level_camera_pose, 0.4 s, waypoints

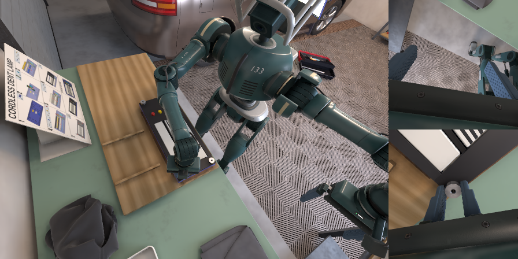R 33 677 250, 0 100 0, 100 0 0, 25. L 402 463 78, 0 100 0, -70 0 71, 110. Base. Camera 1564, 10 82 57, 99 -12 0
R508669312500600500600500500025 L601616270500600500430500571110 B500500500

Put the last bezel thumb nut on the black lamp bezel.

R508670312500600500580500440000
